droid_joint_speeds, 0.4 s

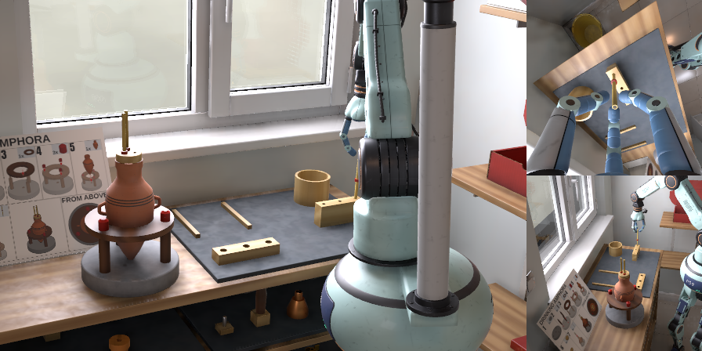R joints 90 35 93 7 53 -156, -2 -537 206, 0 1 -100, 48 88 1, 18, tips 0 -17 146, 14 8 146, -15 8 146. Torso joints 304. Base. Camera 166 1370 830, 4 -94 -35, -100 -6 4

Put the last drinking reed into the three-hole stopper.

[0.00, 0.00, 0.00, 0.00, 0.00, 0.00, 0.97, 0.000, 0.021, 0.000, -0.016, -0.011, 0.001, 0.016, -0.008, 0.001, 0.000, 0.000, 0.000, 0.000]
